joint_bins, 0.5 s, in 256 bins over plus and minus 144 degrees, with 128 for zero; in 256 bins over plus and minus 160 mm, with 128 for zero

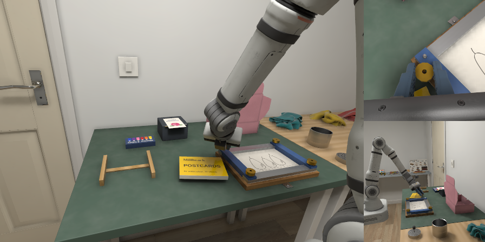R joints -8 10 141 -88 34 -47, 484 -65 71, 48 -49 -73, -72 -70 0, 25. Torso joints 377. Camera 28 327 376, 84 -41 -35, -43 -90 4

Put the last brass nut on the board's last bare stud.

130 129 127 126 127 128 1 128
